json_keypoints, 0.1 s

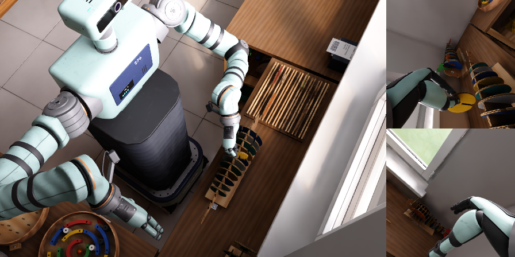R 430 -333 1279, 0 0 -100, 100 0 0, 81, tips 13 -10 103, 18 89 104, 3 90 105. L 465 23 968, 38 4 -92, -39 91 -12, 0, tips 13 -32 104, 14 -46 105, 5 -37 59. Base. Camera 649 -350 2091, -28 30 -91, 81 58 -7
{"right": {"points": [430.1, -332.5, 1399.1, 380.0, -332.8, 1279.0, 480.6, -332.8, 1279.2], "thumb": [12.6, -10.3, 103.3], "index": [17.8, 89.0, 104.3], "middle": [3.4, 89.6, 105.3]}, "left": {"points": [419.0, 17.5, 1079.0, 461.1, 31.8, 967.1, 469.0, 13.6, 969.6], "thumb": [12.9, -32.1, 104.2], "index": [13.7, -45.5, 105.2], "middle": [5.3, -37.0, 59.1]}, "base": [0.0, 0.0, 0.000]}

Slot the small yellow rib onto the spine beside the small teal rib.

{"right": {"points": [430.1, -332.6, 1398.8, 380.0, -332.9, 1278.7, 480.6, -333.0, 1278.8]}, "left": {"points": [420.0, -30.8, 1073.6, 460.7, -21.8, 960.6, 465.9, -41.0, 962.7], "thumb": [12.7, -35.5, 103.1], "index": [13.6, -42.6, 104.2], "middle": [5.3, -37.0, 59.0]}, "base": [0.1, -0.1, 0.000]}
